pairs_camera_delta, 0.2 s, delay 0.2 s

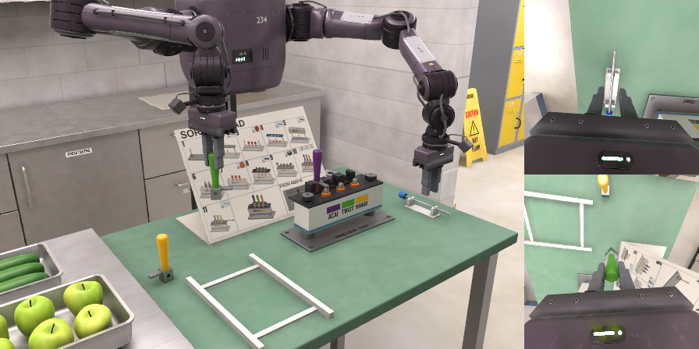R -109 -29 1133, 2 94 35, -73 -23 65, 22. L 458 40 1360, 2 93 36, -82 22 -53, 26. Base. Camera 604, -2 -93 -36

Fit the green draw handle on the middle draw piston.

R: position x=+74 y=-65 z=+15 rotation rx=+0.8 ry=+14.1 rz=+5.4 grip=-13 | L: position x=+1 y=+0 z=+0 rotation rx=-0.1 ry=+0.0 rz=+0.0 | base forward=+0 left=+0 turn_left=+0.0
